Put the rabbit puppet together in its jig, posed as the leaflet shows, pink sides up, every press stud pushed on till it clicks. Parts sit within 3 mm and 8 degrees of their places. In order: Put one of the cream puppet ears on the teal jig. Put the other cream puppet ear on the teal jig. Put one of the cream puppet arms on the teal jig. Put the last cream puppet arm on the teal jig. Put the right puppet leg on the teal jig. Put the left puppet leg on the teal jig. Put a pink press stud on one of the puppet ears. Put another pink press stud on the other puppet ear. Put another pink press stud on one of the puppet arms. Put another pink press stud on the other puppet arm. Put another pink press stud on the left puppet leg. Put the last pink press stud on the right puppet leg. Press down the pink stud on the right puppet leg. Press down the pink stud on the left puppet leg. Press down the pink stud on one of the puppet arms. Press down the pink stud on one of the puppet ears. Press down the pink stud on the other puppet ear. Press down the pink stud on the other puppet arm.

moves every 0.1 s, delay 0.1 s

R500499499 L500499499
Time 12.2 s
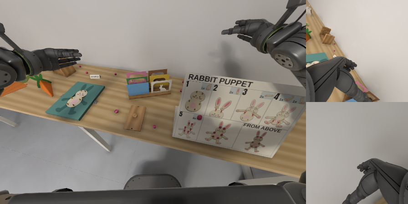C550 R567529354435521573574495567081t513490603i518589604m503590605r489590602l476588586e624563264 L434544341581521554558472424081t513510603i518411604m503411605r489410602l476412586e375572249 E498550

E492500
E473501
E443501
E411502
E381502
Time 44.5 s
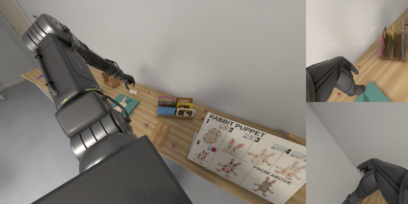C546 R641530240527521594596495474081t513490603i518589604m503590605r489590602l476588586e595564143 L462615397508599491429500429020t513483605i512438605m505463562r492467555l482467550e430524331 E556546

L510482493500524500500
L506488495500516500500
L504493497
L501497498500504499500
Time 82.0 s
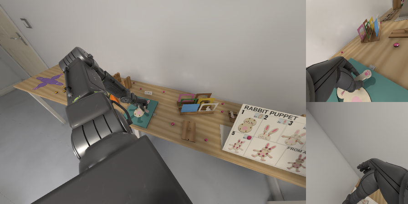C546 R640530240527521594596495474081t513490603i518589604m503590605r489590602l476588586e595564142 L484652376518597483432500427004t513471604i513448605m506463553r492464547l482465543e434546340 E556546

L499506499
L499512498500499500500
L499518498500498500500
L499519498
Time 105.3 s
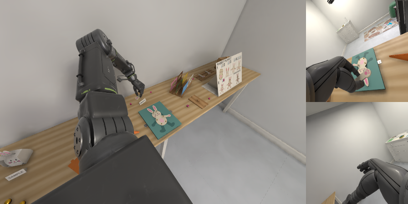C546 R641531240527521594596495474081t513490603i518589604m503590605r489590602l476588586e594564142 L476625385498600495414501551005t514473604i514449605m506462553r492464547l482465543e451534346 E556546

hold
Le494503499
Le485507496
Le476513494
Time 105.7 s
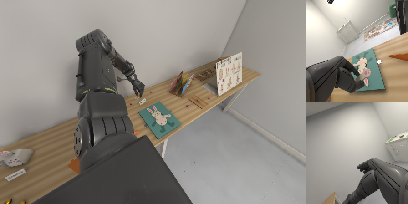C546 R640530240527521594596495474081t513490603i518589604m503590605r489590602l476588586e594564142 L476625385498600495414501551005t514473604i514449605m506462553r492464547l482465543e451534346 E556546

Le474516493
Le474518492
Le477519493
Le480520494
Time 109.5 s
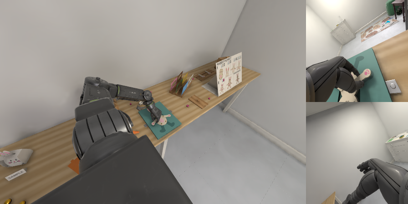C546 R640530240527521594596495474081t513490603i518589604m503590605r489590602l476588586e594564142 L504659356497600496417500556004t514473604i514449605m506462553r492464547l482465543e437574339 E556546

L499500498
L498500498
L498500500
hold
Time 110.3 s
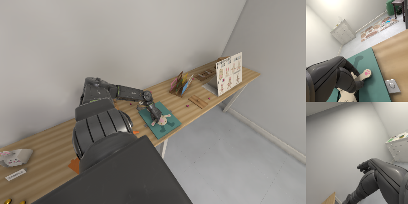C546 R640530240527521594596495474081t513490603i518589604m503590605r489590602l476588586e594564142 L504660356497600496417500555004t513473604i514449605m506462553r492464547l482465543e437575339 E556546

hold
L499501499
hold
hold
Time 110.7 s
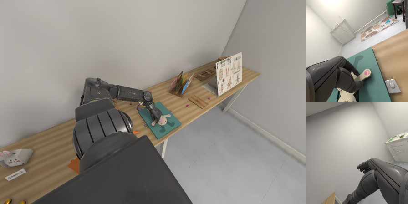C546 R640530240527521594596495474081t513490603i518589604m503590605r489590602l476588586e594564142 L504660356497600496417500555004t513473604i514449605m506462553r492464547l482465543e437575339 E556546

hold
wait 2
Lt501492498i501509498
Lt500499500i500501500
Lt500501500i500499500
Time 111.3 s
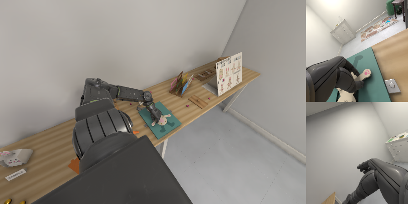C546 R640530240527521594596495474081t513490603i518589604m503590605r489590602l476588586e594564142 L504661356497600496417500555005t513473604i514449606m506462553r492464547l482465543e437575339 E556546

Lt500501500i500498500
Lt500502500i500498500
Lt500502500i500497500
Lt500504499i499494499m500501503r500502502l500500502
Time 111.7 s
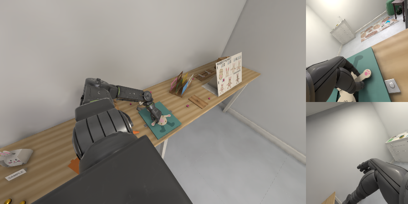C546 R640530240527521594596495474081t513490603i518589604m503590605r489590602l476588586e594564142 L504661356497600496417500555009t513476605i514447606m506462553r492464547l482465543e437575339 E556546

Lt500503500i499494499m500501506r500502503l500501503
Lm500501506r500502506l500501505
Li500499500m500500505l500501504
L499493500499499500500t500502500i500499500m500500504
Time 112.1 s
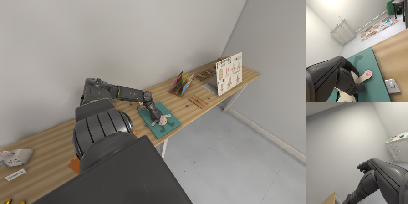C546 R640530240527521594596495474081t513490603i518589604m503590605r489590602l476588586e594564142 L504661356497600496417500555014t513479605i513441605m506464559r492466552l482466547e437575339 E556546

L498483501499496500500r500500502
L493473506498490501500r500500502l500500501
L485466515497482501500
L476464525496474501500l501501502
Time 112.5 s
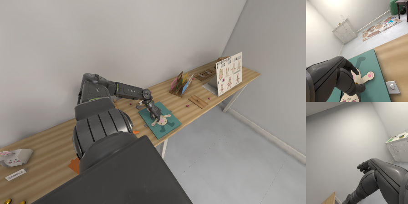C546 R640530240527521594596495474081t513490603i518589604m503590605r489590602l476588586e594564142 L503657356497600495415500552016t513480604i513440605m506464562r492466554l482467549e436571340 E556546

Re500500500 L468464535495467502500e508429509
L461466543495463502500
L456467548495462502500
L452467551495461501500
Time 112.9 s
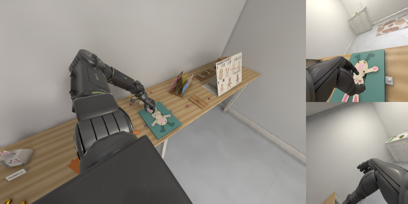C546 R640531240527521594596495474081t513490603i518589604m503590605r489590602l476588586e594564142 L493645368498599488401500517016t513480604i513440605m506464562r492466555l482468550e438549343 E556546

L452467551494462500500
L452467551494462499500
L453468550495463498500
L457470545496466498500
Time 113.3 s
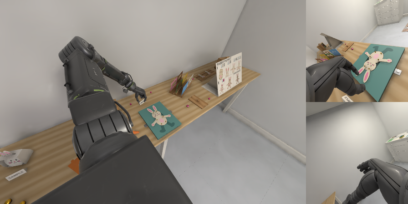C546 R640531240527521594596495474081t513490603i518589604m503590605r489590602l476588586e594564142 L478634384505598481403500475016t513480604i513440605m506464562r492466555l482468550e437539341 E556546

L462475538496470498500
L471481529497477498500
L480487519498484499500
L489492511
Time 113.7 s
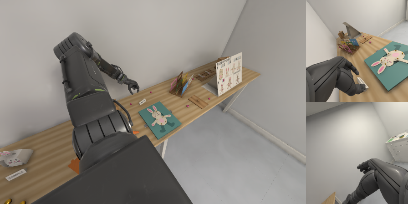C546 R641531240527521594596495474081t513490603i518589604m503590605r489590602l476588586e595564142 L466626397513597480416500445016t513480604i513440605m506464562r492466555l482468550e437536340 E556546

L495496504500496500500
hold
hold
hold
B501500500
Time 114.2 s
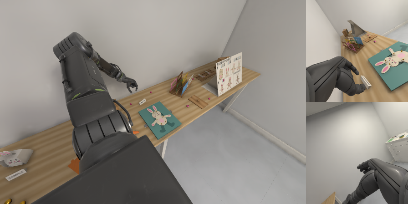C546 R641531240527521594596495474081t513490603i518589604m503590605r489590602l476588586e594564142 L464625399515597480420500441016t513480604i513440605m506464562r492466555l482468550e437535340 E556546

B504500500
L500499499 B509500500
B514500500
B519500500
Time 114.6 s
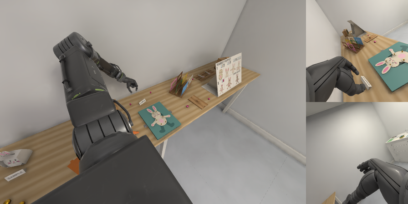C546 R641531240527521594596494474081t513490603i518589604m503590605r489590602l476588586e596564143 L465625399515597480419500441016t513480604i513440605m506464562r492466555l482468550e438535341 E556546

B524500500
B528500500
B532500499
B536500499
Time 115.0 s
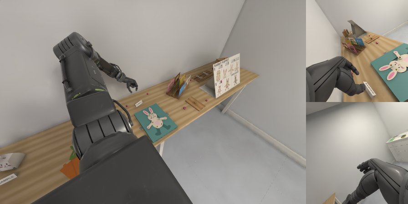C546 R641531240527521594596495474081t513490603i518589604m503590605r489590602l476588586e595564143 L465625399515597480419500441016t513480604i513440605m506464562r492466555l482468550e437535340 E556546

B540500500
B544500500
B548500500
B552500499
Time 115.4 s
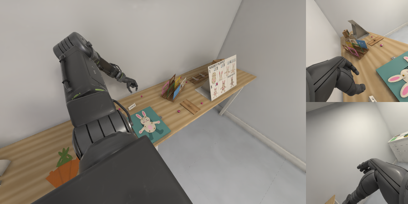C546 R641531240527521594596495474081t513490603i518589604m503590605r489590602l476588586e597564144 L465625399515597480419500441016t513480604i513440605m506464562r492466555l482468550e439535342 E556546

B555500500
B557500500
B559500500
B562499499
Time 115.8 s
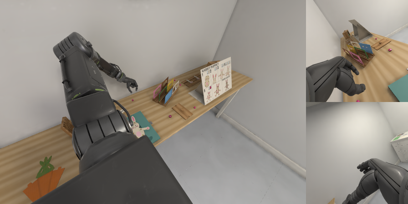C546 R641531240527521594596495474081t513490603i518589604m503590605r489590602l476588586e595564142 L464625399515597480419500441016t513480604i513440605m506464562r492466555l482468550e437535340 E556546

B564499499
B565500499
B566500500
B568500500
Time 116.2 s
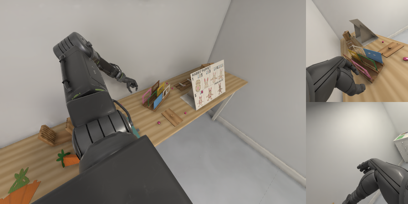C546 R641531240527521594596495474081t513490603i518589604m503590605r489590602l476588586e595564143 L464625399514597480419500441016t513480604i513440605m506464562r492466555l482468550e437535340 E556546

B568500500
B568500499
B568500499
B568500499
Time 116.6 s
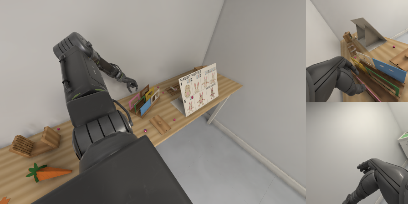C546 R641531240527521594596495474081t513490603i518589604m503590605r489590602l476588586e594564142 L464625399514597480419500441016t513480604i513440605m506464562r492466555l482468550e437535340 E556546

B567500500
B565500500
L499499499 B564500499
B562499499
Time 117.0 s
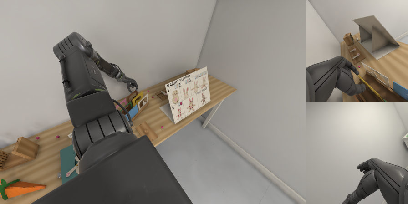C546 R640531240527521594596495474081t513490603i518589604m503590605r489590602l476588586e594564142 L464625399514597480419500441016t513480604i513440605m506464562r492466555l482468550e436535340 E556546

B560499500
B557500500
B555500499
B552500499
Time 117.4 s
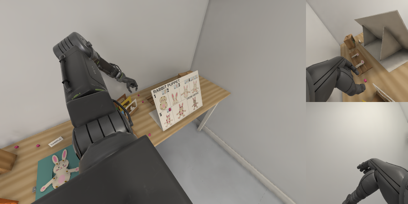C546 R640531240527521594596495474081t513490603i518589604m503590605r489590602l476588586e594564142 L464625399514597480419500441016t513480604i513440605m506464562r492466555l482468550e436535340 E556546

B549500500
B545500500
B541500500
B537500500
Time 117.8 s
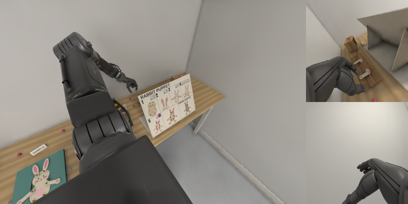C546 R640531240527521594596495474081t513490603i518589604m503590605r489590602l476588586e594564142 L464625399514597480419500441016t513480604i513440605m506464562r492466555l482468550e436535339 E556546

B533500500
B528500500
B524500500
B519500500
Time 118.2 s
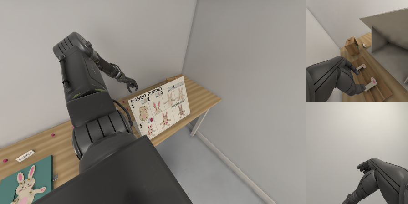C546 R640531240527521594596495474081t513490603i518589604m503590605r489590602l476588586e594564142 L464625399514597480419500441016t513480604i513440605m506464562r492466555l482468550e436535339 E556546

B515500499
B510500499
B505500500
hold
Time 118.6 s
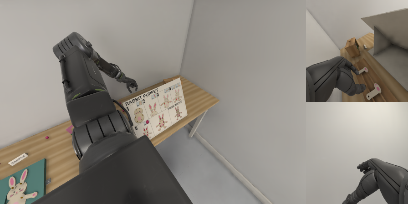C546 R640531240527521594596495474081t513490603i518589604m503590605r489590602l476588586e594564142 L464625399514597480419500441016t513480604i513440605m506464562r492466555l482468550e436535339 E556546

hold
hold
hold
hold
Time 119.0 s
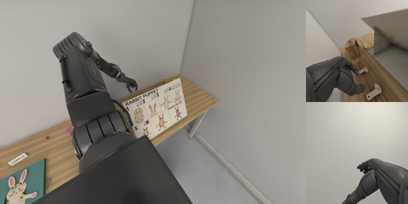C546 R640531240527521594596494474081t513490603i518589604m503590605r489590602l476588586e595564142 L464625399515597480419500441016t513480604i513440605m506464562r492466555l482468550e437535340 E556546

hold
hold
hold
L499510499
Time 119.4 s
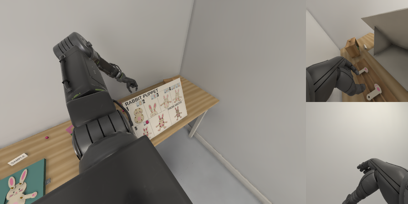C546 R640531240527521594596495474081t513490603i518589604m503590605r489590602l476588586e594564142 L464625399514597480419500441016t513480604i513440605m506464562r492466555l482468550e436535340 E556546

L500524499
L499544500
L499558501
L499565501
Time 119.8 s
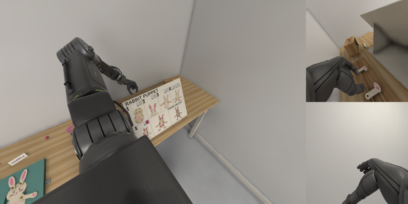C546 R641531240527521594596495474081t513490603i518589604m503590605r489590602l476588586e594564142 L464631399514597480419500441016t513480604i513440605m506464562r492466555l482468550e436541341 E556546

L499563500
L499549499501499500500
L499533499
L499518499
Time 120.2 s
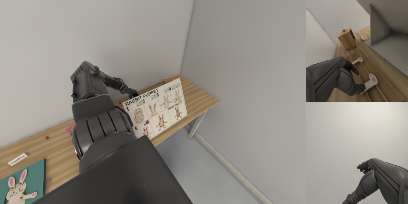C546 R640531240527521594596495474081t513490603i518589604m503590605r489590602l476588586e595564142 L464650399515597480419500441016t513480604i513440605m506464562r492466555l482468550e435561341 E556546

L500509499
hold
L500501499
hold
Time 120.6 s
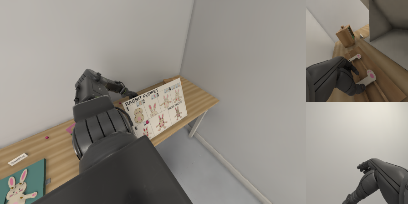C546 R640531240527521594596495474081t513490603i518589604m503590605r489590602l476588586e594564142 L464657400515597480420500440016t513480604i513440605m506464562r492466555l482468550e436567340 E556546

hold
hold
L501506498
L501514496
L502518495500500501500
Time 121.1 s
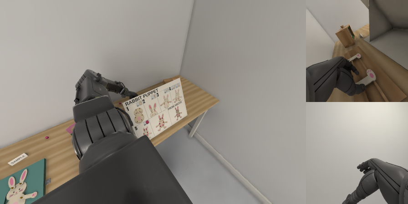C546 R640531240527521594596495474081t513490603i518589604m503590605r489590602l476588586e594564142 L464658399515597481420500440016t513480604i513440605m506464562r492466555l482468550e436567340 E556546

L502517495
L502511497
hold
hold
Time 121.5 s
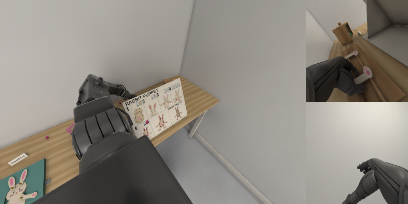C546 R641531240527521594596495474081t513490603i518589604m503590605r489590602l476588586e595564142 L465663398514597480420500440016t513480604i513440605m506464562r492466555l482468550e437572339 E556546

Lt500497500i500501500
Lt500495500i500503500
hold
Lt500496500i500503500
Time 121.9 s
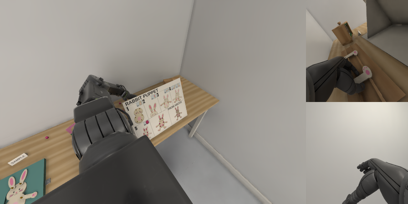C546 R640531240527521594596495474081t513490603i518589604m503590605r489590602l476588586e594564142 L465663398514597481420499440012t513477604i513442605m506464562r492466555l482468550e437573339 E556546

Lt500496500i500503500
Lt500496500
Lt500496500i500503500
Lt500497499
Lt501492497i501509498m500500498r500500498l500500498
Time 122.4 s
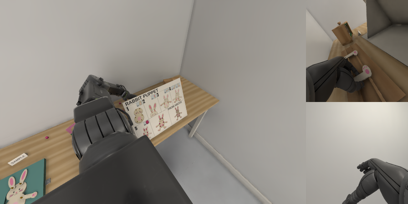C546 R640531240527521594596495474081t513490603i518589604m503590605r489590602l476588586e594564142 L465663398514597481420499440007t513474605i513444605m506464562r492466555l482468550e437573339 E556546

Lt501486494i502514495m500500497
Lt501485495i502515495r500500497l501500498
Lt501485495i502515495m500500497l501500498
Lr500500498
